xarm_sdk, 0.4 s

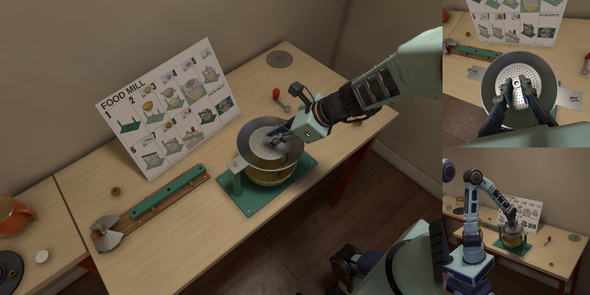R 477 -32 191, 55 25 -80, 44 -90 1, 18. Base. Camera 164 343 850, 48 -31 -82, -64 -76 -8
arm.set_servo_cartesian([477.1, -32.0, 191.0, 179.0, -37.0, 26.5])
arm.set_gripper_position(111)
base.move(0.0, 0.0, 0.0)

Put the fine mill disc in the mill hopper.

arm.set_servo_cartesian([476.9, -31.2, 148.5, 179.4, -36.6, 27.4])
arm.set_gripper_position(2)
base.move(0.2, -0.1, 0.0)
